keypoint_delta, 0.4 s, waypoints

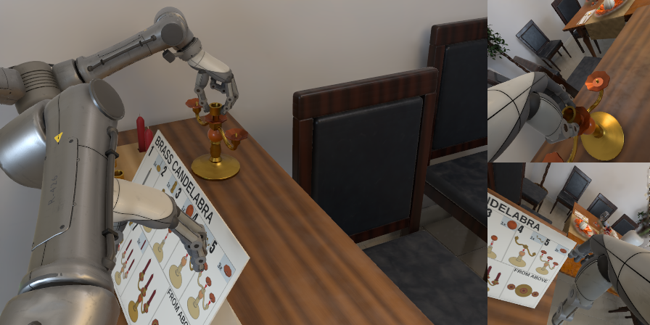R -116 517 573, 1 100 0, 97 -1 25, 104, tips 9 -10 133, 25 112 135, 7 113 135, -11 113 131. L -57 626 1260, -1 100 1, -100 -1 2, 25, tips 15 -30 134, 26 -71 135, 7 -71 134, -11 -45 61. Base. Camera 806, 1 53 85, 100 -2 0

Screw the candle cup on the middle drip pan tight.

R500500500 L499500501522501511483500482t500495498i499503499m500502499r500499499 B500500500
